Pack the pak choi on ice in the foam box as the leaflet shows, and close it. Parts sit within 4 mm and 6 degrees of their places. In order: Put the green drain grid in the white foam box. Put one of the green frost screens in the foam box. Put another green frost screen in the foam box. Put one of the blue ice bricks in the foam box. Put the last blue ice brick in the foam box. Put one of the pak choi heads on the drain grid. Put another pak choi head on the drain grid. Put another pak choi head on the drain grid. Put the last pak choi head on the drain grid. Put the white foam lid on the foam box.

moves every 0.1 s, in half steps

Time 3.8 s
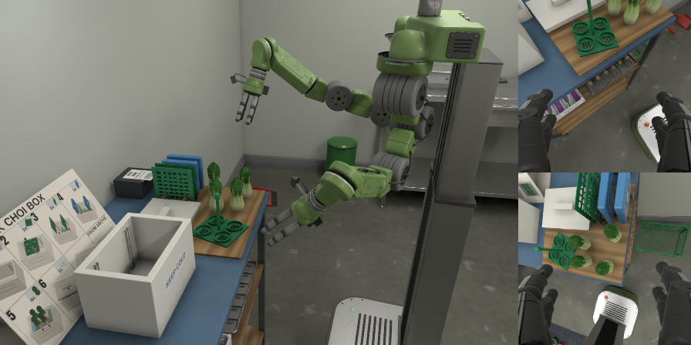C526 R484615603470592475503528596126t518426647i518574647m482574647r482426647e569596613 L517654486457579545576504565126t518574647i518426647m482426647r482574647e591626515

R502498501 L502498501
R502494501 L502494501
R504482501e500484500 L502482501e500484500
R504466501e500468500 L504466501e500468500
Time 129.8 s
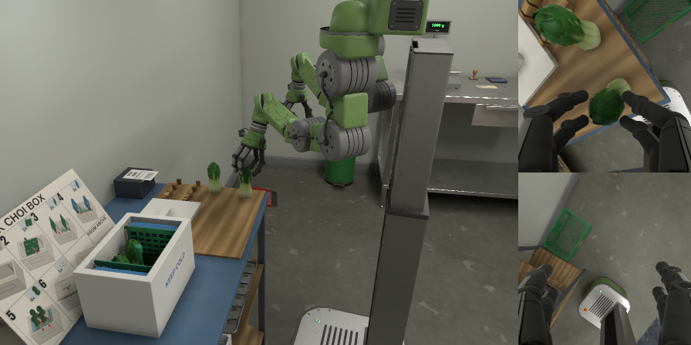C526 R536642682493599513593501537126t518426647i518574647m482574647r482426647e573602607 L484660587471593476572538558041t519529646i518471647m482471646r482529646e535603532

hold
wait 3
Lt500498500i500503500m500502500r500498500
Lt500496500i500505500m500504500r500495500
Lt500496500i500505500
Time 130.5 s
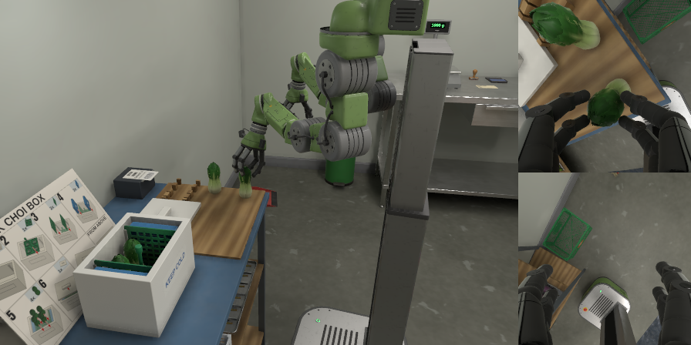C526 R536642682493599513593501537126t518426647i518574647m482574647r482426647e573602607 L484660587471593476572538558036t519526646i518474647m482473646r482526646e535604532

Lt500496500i500505500m500504500r500495500
Lt500496500i500501500m500504500r500501500
Lt500496500i500499500r500501500
Lt499500500i500501500m500499500r500499500
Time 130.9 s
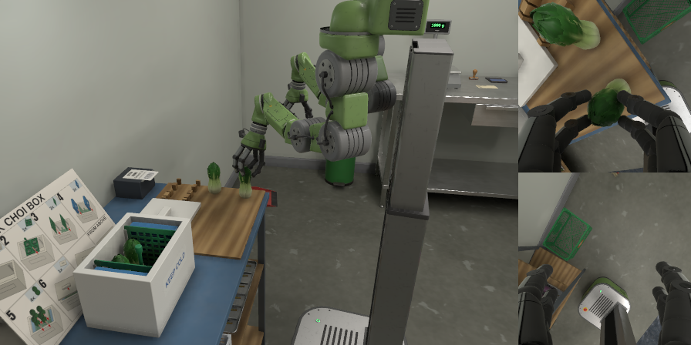C526 R536642682493599513593501537126t518426647i518574647m482574647r482426647e573602607 L484660587471593476572538558032t519523647i518475647m482476646r482526647e535604532

Lt500497499i500508498m500504499r500493499
Lt500494498i500513496m500510497r500488497
Li500511497m500511497
L501496498
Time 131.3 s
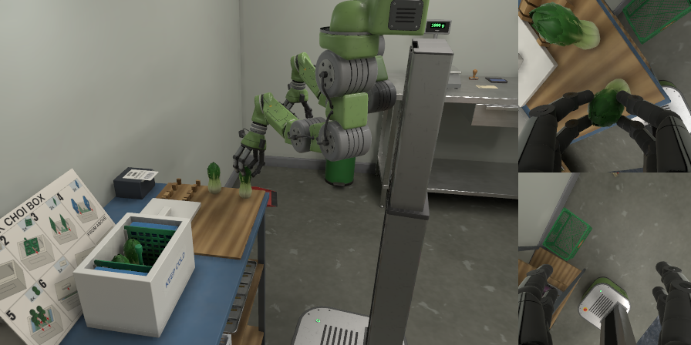C526 R536642682493599513593501537126t518426647i518574647m482574647r482426647e573602607 L484660587471593476572538558028t519522646i518478646m482477646r482524646e535604532

L501482498i500508498m500508498
L497466495501500503500i500507498
L485446482503498505500t499494498
L469432467506498506500
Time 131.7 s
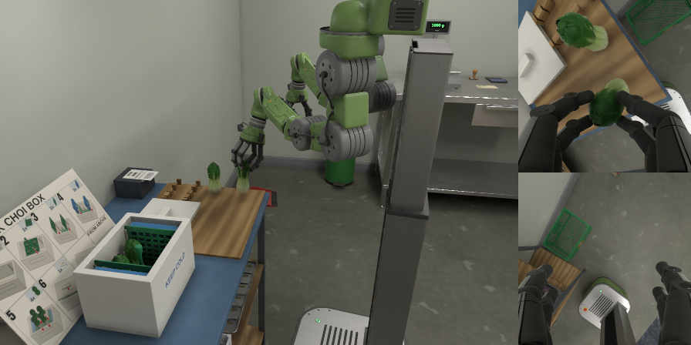C526 R536642682493599513593501537126t518426647i518574647m482574647r482426647e573602607 L482652585469592478571538559027t519522646i518479646m482478646r482524646e535602530

L451428450510498509500
L441434437511496512500
L433442428511494512500
L432446425511494512500
